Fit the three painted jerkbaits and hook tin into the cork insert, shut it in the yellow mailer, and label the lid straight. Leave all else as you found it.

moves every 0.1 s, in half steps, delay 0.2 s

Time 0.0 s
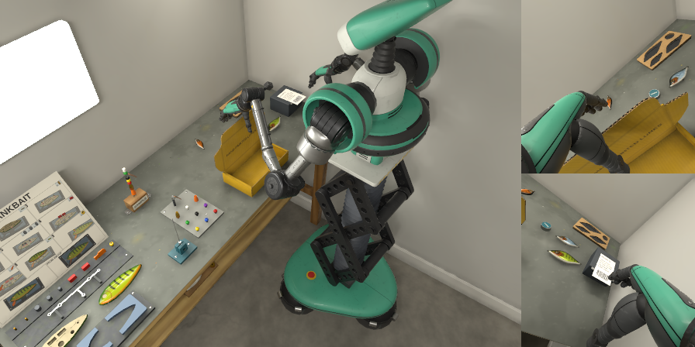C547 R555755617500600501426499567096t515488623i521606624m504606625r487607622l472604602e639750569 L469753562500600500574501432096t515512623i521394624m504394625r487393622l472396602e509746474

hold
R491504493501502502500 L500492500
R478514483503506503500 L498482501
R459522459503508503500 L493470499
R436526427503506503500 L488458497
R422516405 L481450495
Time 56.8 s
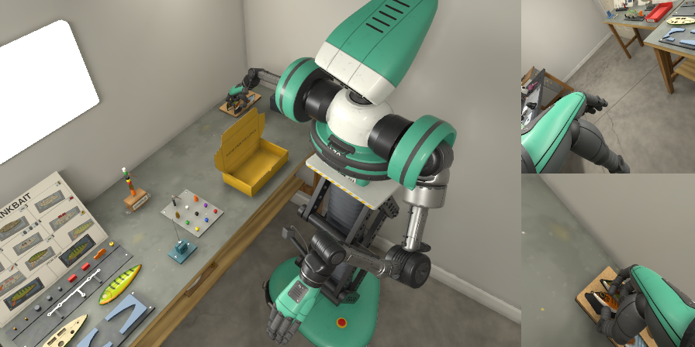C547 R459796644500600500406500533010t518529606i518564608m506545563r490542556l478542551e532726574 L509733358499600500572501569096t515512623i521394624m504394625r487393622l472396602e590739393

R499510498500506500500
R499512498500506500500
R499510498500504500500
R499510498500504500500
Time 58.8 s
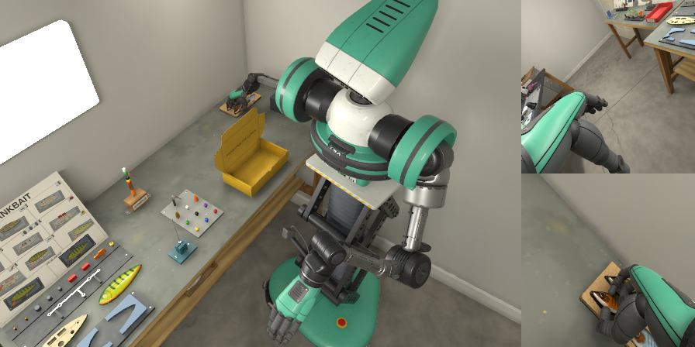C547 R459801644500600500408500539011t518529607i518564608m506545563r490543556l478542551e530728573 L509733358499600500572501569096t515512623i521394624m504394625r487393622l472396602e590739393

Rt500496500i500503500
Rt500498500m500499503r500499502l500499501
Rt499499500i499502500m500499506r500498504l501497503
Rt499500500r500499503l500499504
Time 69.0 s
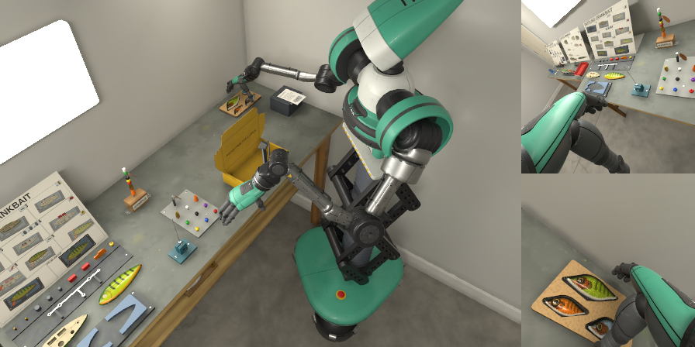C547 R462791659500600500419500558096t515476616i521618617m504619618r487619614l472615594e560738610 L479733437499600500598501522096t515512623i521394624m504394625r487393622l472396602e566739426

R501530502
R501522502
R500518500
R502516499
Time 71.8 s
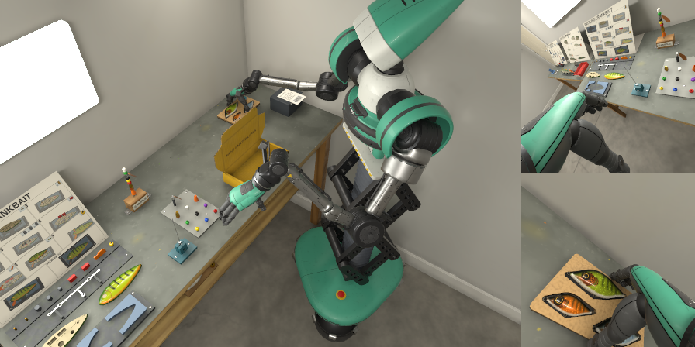C547 R460799644500600500419500558096t514486622i520608623m504609623r487609621l472603603e560743603 L479733437499600500598501522096t515512623i521394624m504394625r487393622l472396602e566739426

R490502441t503508502i501499500r500499500
R491502443
R489504444
R489502444
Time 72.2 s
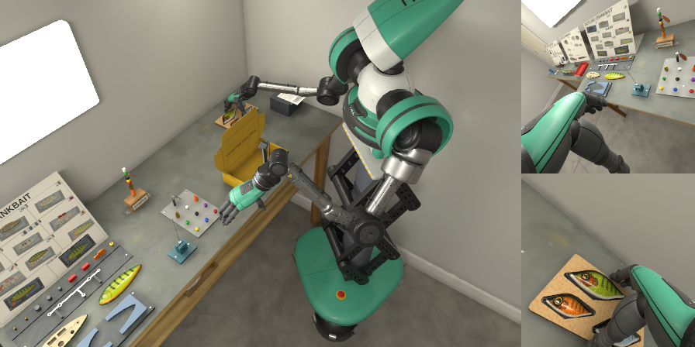C547 R458799633500600500419500559096t514485622i520607623m504609623r487607622l472603603e561746599 L479733437499600500598501522096t515512623i521394624m504394625r487393622l472396602e566739426

R491502443t501506501
R491502447t501505501
R490502452t500502501i500499500m500500501r500499500
R494502470t500503501i500498500m500498501
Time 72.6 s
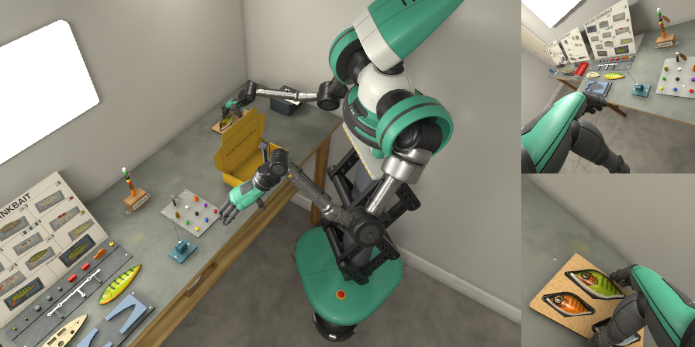C547 R456799623501600500419500558096t516487622i521608623m504609623r487608621l472603603e560748594 L479733437499600500598501522096t515512623i521394624m504394625r487393622l472396602e566739426

Rt501506501i500498500m500499500
Rt502509503i501497501m500497501
Rt502509503r500501500l500499501
Rt501506502i501498501m500498501r500501500
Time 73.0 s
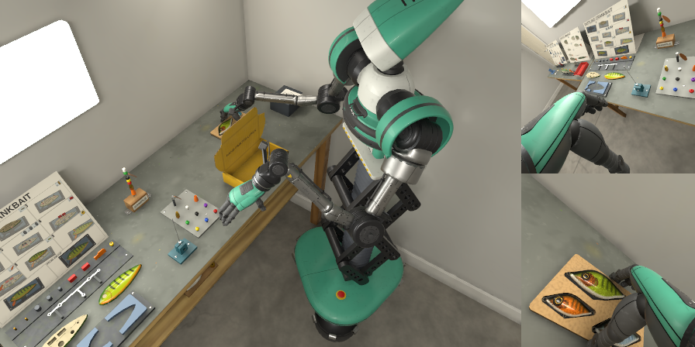C547 R455799615501600500419500558096t515485622i520608623m504609624r487608621l472603603e560749591 L479733437499600500598501522096t515512623i521394624m504394625r487393622l472396602e566739426

Rt500502501i500500501m500500499r500499500l500499500
Rt500500499i500501500m500501499r500500499l500501499
R499504498501500502500t500499499i500502499m500502498r500501499l500504498
R499502498t500498499i500503499m500503499r500503499l499506496
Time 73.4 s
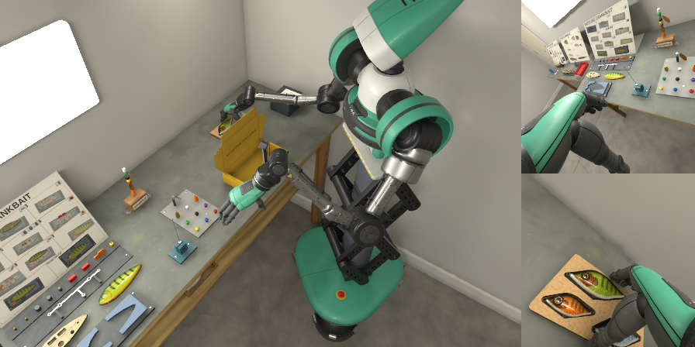C547 R455799615501600500419501558096t515485622i521608623m504608624r487608621l472602604e560749591 L479733437499600500598501522096t515512623i521394624m504394625r487393622l472396602e566739426

Rt500498498i500503498m500503498r500503499
Rt500495497i500507496m500506497r500507496l499508494
Rt499493496i500509494m500507496r500508495l500508494
Rt498494497i500506496r500507495
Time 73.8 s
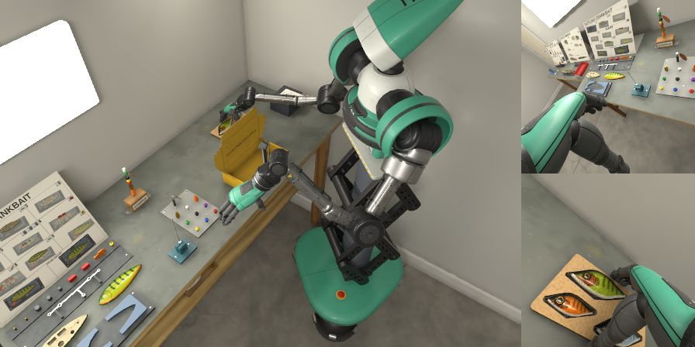C547 R455799615500600500419500558096t515483621i521611622m504611622r487610620l472603603e560749591 L479733437499600500598501522096t515512623i521394624m504394625r487393622l472396602e566739426

Rt498497498l501505496
Rt500499499
Rt502500499
hold
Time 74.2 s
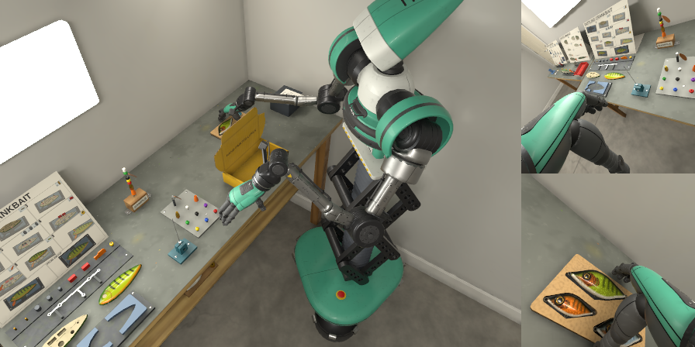C547 R455799615500600500419500558096t513476617i521618617m504618618r487618614l473608599e560749591 L479733437499600500598501522096t515512623i521394624m504394625r487393622l472396602e566739426

R500496500
R500490500
R500478500l499504497
R500466500
R500450500
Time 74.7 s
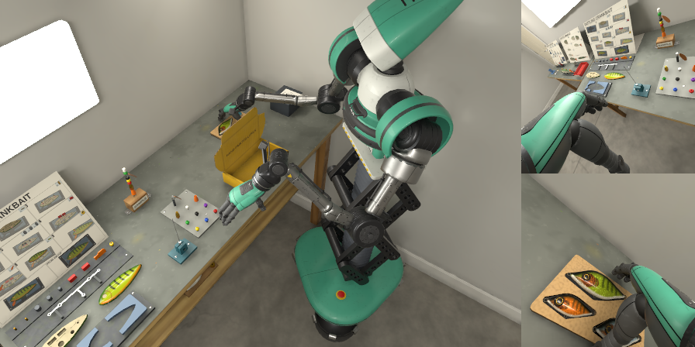C547 R455798615500600500419500558096t515476616i521618617m504618618r487619614l474609599e560749591 L479733437499600500598501522096t515512623i521394624m504394625r487393622l472396602e566739426

R500438500l499504497e496492517
R500440500l499504497
R500452500l499504497
R500472500
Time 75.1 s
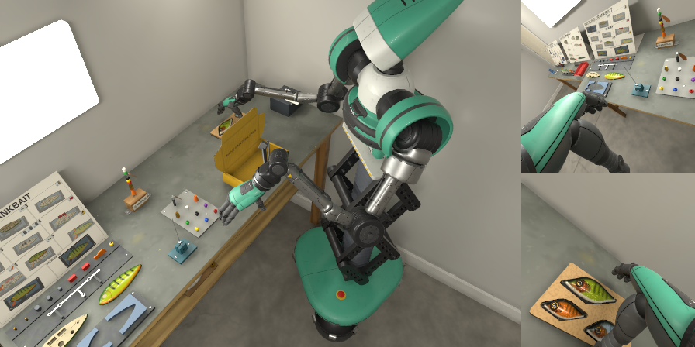C547 R455790615500600500419500558096t515476616i521618617m504618618r487619614l473611597e560748593 L479733437499600500598501522096t515512623i521394624m504394625r487393622l472396602e566739426

hold
hold
hold
R499476498
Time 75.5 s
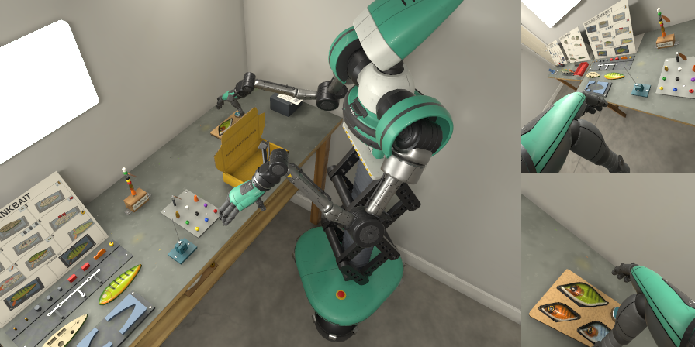C547 R455782615500600500419500558096t515476616i521618617m504618618r487619614l472615594e559747594 L479733437499600500598501522096t515512623i521394624m504394625r487393622l472396602e566739426

R496448491500498500500
R488422477500492504500
R483406460499486507500
R479400441500482511500
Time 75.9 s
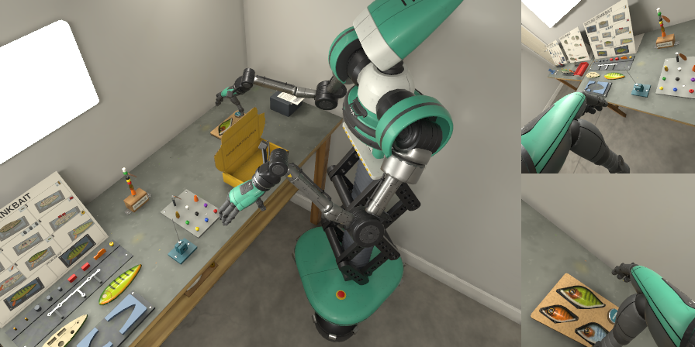C547 R454775613499600500418499557096t515476616i521618617m504618618r487619614l472615594e558747595 L479733437499600500598501522096t515512623i521394624m504394625r487393622l472396602e566739426

R478404429498480512500
R482412416498480512500
R485418409499478513500
R490428400500478515500
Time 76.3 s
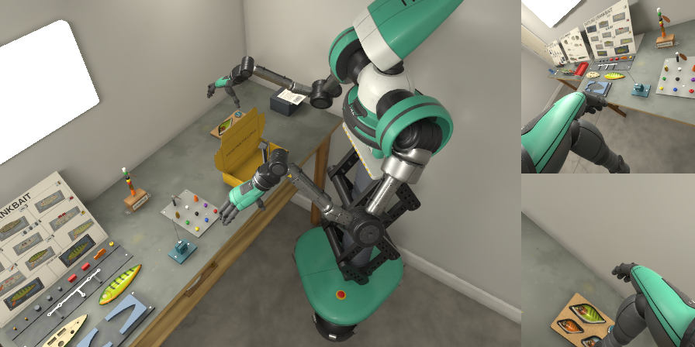C547 R450756602492600500412493548096t515476616i521618617m504618618r487619614l472615594e553745595 L479733437499600500598501522096t515512623i521394624m504394625r487393622l472396602e566739426

R494434394500478515500
R501442391500480515500
R507448388500480515500e482502479
R514458385503480516500
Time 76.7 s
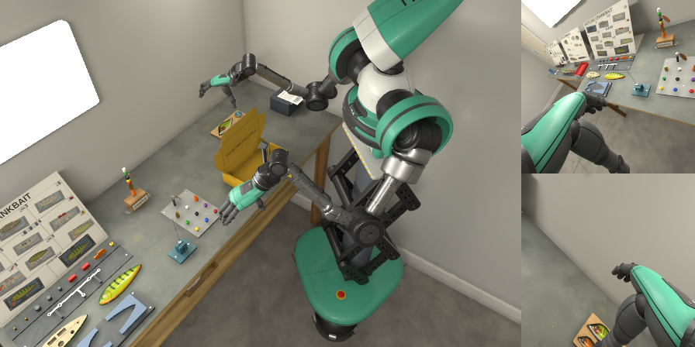C547 R447738578480598498407482531096t515476616i521618617m504618618r487619614l472615594e547745591 L479733437499600500598501522096t515512623i521394624m504394625r487393622l472396602e566739426

R520464383503482516500
R526470382502484514500
R532476382504484514500
R539484381504484516500
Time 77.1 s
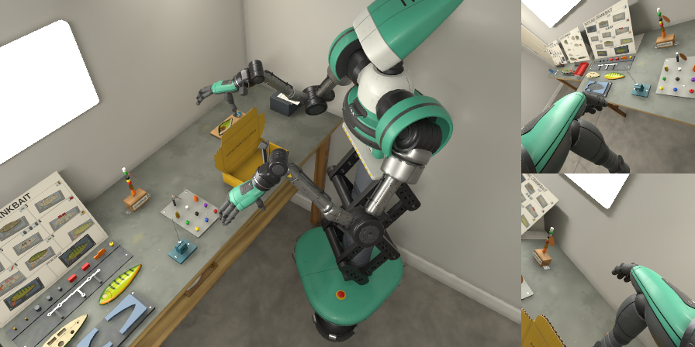C547 R450730553469595497406470518096t515476616i521618617m504618618r487619614l472615594e544746585 L479733437499600500598501522096t515512623i521394624m504394625r487393622l472396602e566739426

R544490384504486516500
R549496386505488513500
R553502389507490512500
R557506393507492510500e500502465
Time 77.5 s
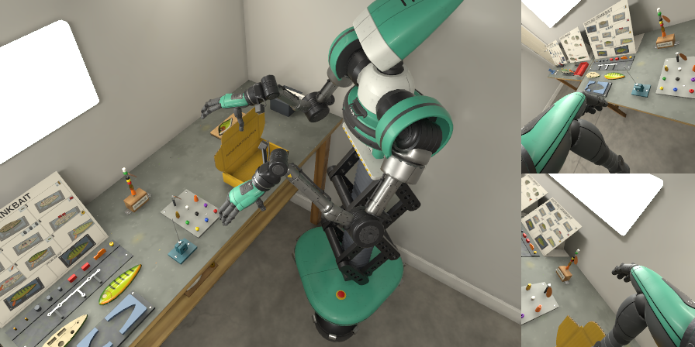C547 R457727531460592497408461508096t515476616i521618617m504618618r487619614l472615594e544748577 L479733437499600500598501522096t515512623i521394624m504394625r487393622l472396602e566739426

R556510402506494508500e484494478
R546512424504498505500e483492481
R533510451e492498475
R518504475
